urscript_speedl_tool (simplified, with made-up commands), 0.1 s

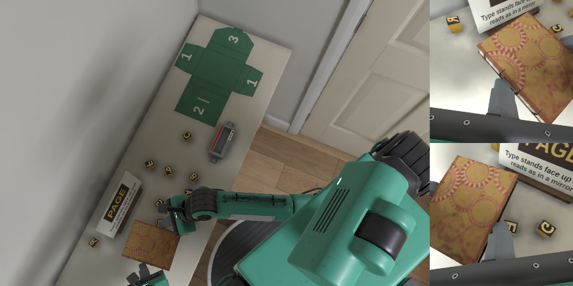R -156 1345 170, -60 78 -17, -27 -1 96, 0. L -212 1344 42, -29 75 60, 91 2 41, 0. Base. Camera 1419, 0 95 30, 100 0 0

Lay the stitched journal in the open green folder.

right: speedl(in_tool([-0.100, 0.193, -0.086, 0.00, 0.00, 0.00]), a=5)
right: rq_move(255)
left: speedl(in_tool([0.132, 0.148, 0.116, -0.04, 0.00, 0.01]), a=5)
left: rq_move(255)
set_base([0.000, 0.000, 0.00])
